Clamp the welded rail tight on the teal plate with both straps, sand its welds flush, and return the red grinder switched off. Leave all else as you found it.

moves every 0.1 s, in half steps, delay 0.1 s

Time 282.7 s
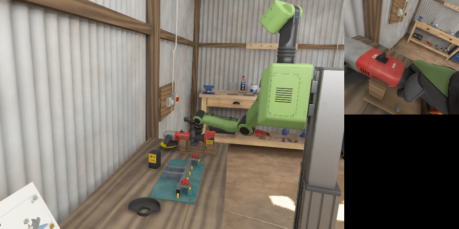C512 R539634672479598497523508597003t515537622i521560623m505550623r488558620e606587608

hold
hold
hold
hold
hold
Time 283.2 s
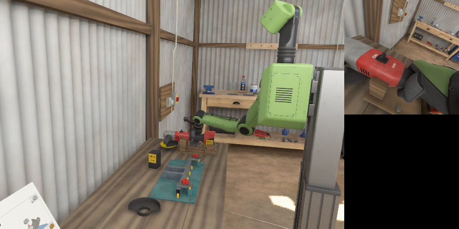C512 R538634672479598497523508597003t515537622i521560623m505550623r488558620e606587608

hold
hold
hold
hold
hold
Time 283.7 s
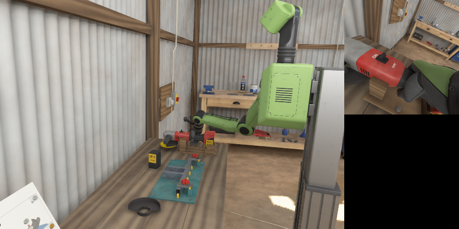C512 R538634672479598497523508597003t515537622i521560623m505550623r488558620e606587608

hold
hold
hold
hold
hold
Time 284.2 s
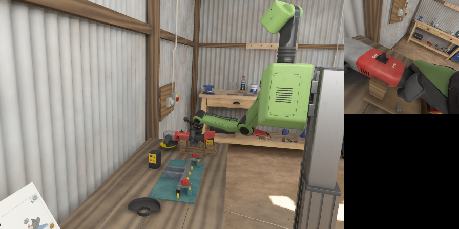C512 R538634672479598497523508597003t515537622i521560623m505550623r488558620e606587608

hold
hold
hold
hold
hold
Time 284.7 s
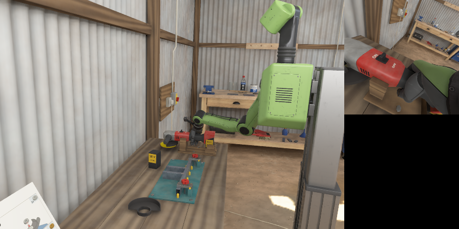C512 R538634672479598497523508597003t515537622i521560623m505550623r488558620e606587607

R501486496502500504500
hold
hold
hold
hold
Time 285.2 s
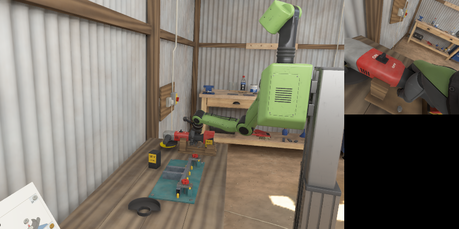C512 R538634672479598497523508597003t515537622i521561623m505550623r488558620e605587608

R502484494
hold
hold
hold
hold
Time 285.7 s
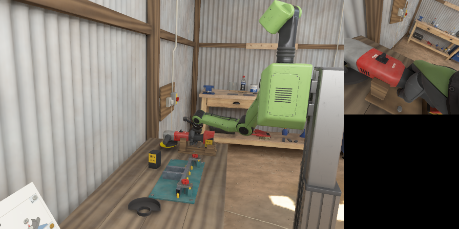C512 R538634672479598497523508597004t515537622i521561623m505550623r488558620e605587608

hold
hold
hold
hold
R499494494500500500500t502513495i500493498m500498499r500499500
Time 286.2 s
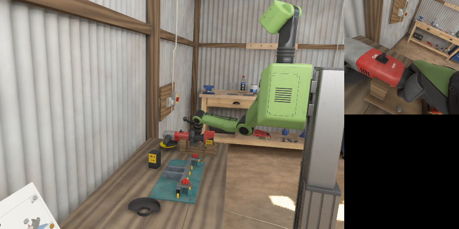C512 R538634672479598497523508597004t515537622i521561623m505550623r488558620e606587608

Rt500502500i500499500m500499500r500499500
R499494494t500499500i500501500m500501500r500501500
Rt500498500i500502500m500503500r500503500
Rt500498499i500503500m500504500r500504500
Rt500495500i500506500m500508500r500505500
